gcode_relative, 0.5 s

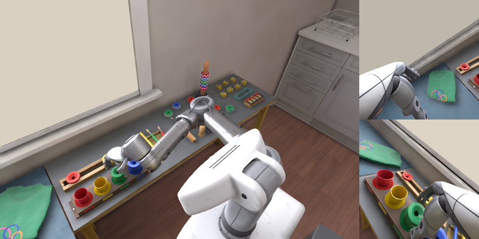R 560 11 85, -1 5 -100, 97 24 0, 74, tips 11 6 134, 26 96 136, 7 96 136, -10 43 70. L 548 423 338, 0 0 -100, -100 0 0, 104, tips 9 10 133, 25 -112 135, 7 -113 135, -11 -113 131. Base. Camera 21 223 895, 49 -53 -69, -71 -70 3

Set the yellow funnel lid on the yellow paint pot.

T1 G91 G1 X8.7 Y-1.8 Z38.7 A-0.2 B0.1 C-1.0 S74.4
T1 M100 (ring) 0.0 0.0 0.9
